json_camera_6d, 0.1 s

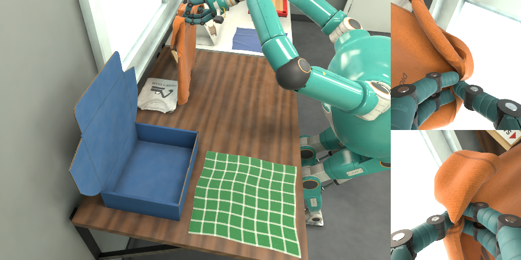R 15 -509 1183, -83 26 50, 41 89 21, 0, tips 0 -8 143, 12 8 145, -12 8 144. L -29 -387 977, -87 20 46, -50 -34 -79, 0, tips 0 5 142, 12 -5 144, -12 -6 144. Base. Camera 825, 1 -69 -72
{"right": {"position": [0.015, -0.509, 1.183], "rotation": [0.388, -0.381, 0.839, 0.409, 0.887, 0.213], "gripper": 0.000, "thumb": [0.000, -0.008, 0.143], "index": [0.012, 0.008, 0.145], "middle": [-0.012, 0.008, 0.144]}, "left": {"position": [-0.029, -0.387, 0.977], "rotation": [-0.002, 0.918, -0.397, -0.500, -0.345, -0.794], "gripper": 0.000, "thumb": [0.000, 0.005, 0.142], "index": [0.012, -0.005, 0.144], "middle": [-0.012, -0.006, 0.144]}, "base": [0.000, 0.000, 0.000]}

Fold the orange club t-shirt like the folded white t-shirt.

{"right": {"position": [0.005, -0.514, 1.180], "rotation": [0.382, -0.377, 0.844, 0.395, 0.892, 0.220], "gripper": 0.000, "thumb": [0.000, 0.018, 0.126], "index": [0.012, -0.012, 0.134], "middle": [-0.012, -0.012, 0.133]}, "left": {"position": [-0.039, -0.391, 0.975], "rotation": [-0.005, 0.919, -0.394, -0.493, -0.345, -0.799], "gripper": 0.000, "thumb": [0.000, -0.019, 0.126], "index": [0.012, 0.013, 0.134], "middle": [-0.012, 0.014, 0.133]}, "base": [0.000, 0.000, 0.000]}
